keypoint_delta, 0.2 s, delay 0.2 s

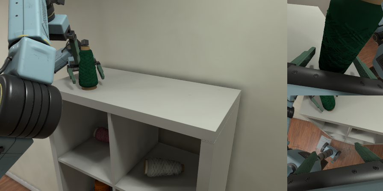R -248 137 641, 0 90 43, 100 3 -5, 110. L -231 281 916, 41 47 -78, -89 1 -46, 110. Camera 701, 0 37 93, 100 0 0

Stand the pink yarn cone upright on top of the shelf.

L477474542502500500501500502
